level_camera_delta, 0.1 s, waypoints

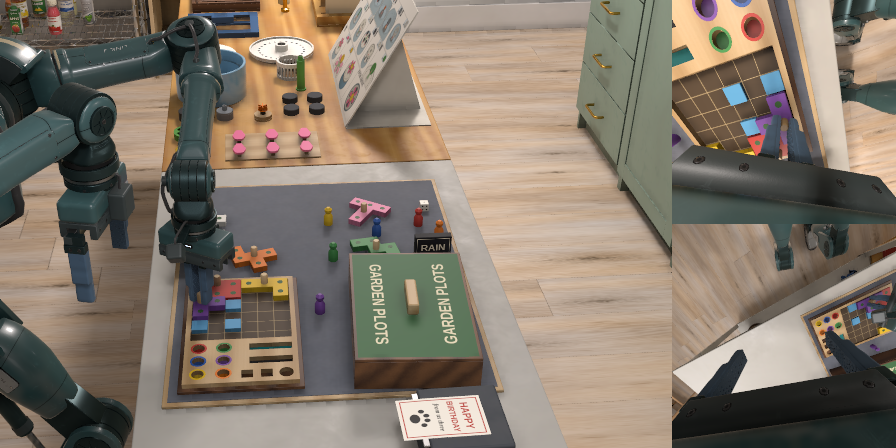R -289 710 1052, 0 100 0, 16 0 99, 110. L -213 949 1322, 0 100 0, -90 0 43, 11. Base. Camera 993, 0 53 85, 100 0 0

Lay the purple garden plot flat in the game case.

R500500500 L500503500500499500496 B500500500
